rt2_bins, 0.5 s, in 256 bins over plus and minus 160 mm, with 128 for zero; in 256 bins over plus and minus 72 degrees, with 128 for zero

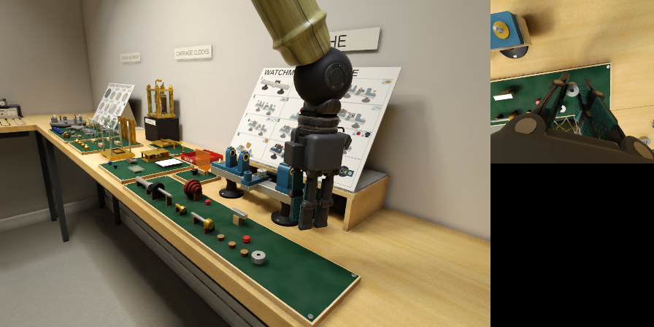R 721 -314 82, 0 -1 -100, -50 -87 1, 20. Base. Camera 312 -523 305, 72 63 -29, 67 -74 3

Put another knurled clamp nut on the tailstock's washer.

0 192 170 161 128 128 186 255 128 128 128
